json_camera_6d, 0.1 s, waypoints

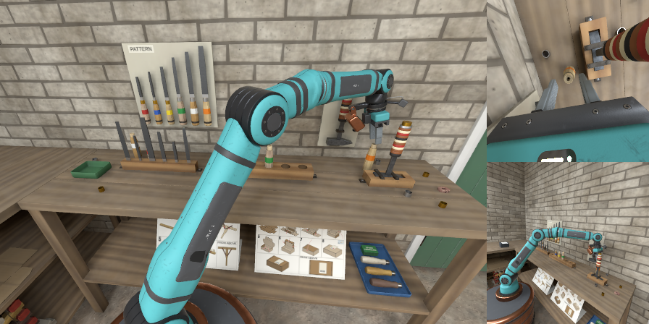R 533 -95 875, 26 85 45, -10 49 -87, 42. Camera 507, -1 -87 -49
{"arm": {"position": [0.533, -0.095, 0.875], "rotation": [0.962, -0.178, -0.209, -0.097, 0.490, -0.866], "gripper": 0.042}}

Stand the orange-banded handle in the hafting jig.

{"arm": {"position": [0.533, -0.073, 0.888], "rotation": [0.961, -0.174, -0.213, -0.103, 0.490, -0.866], "gripper": 0.042}}
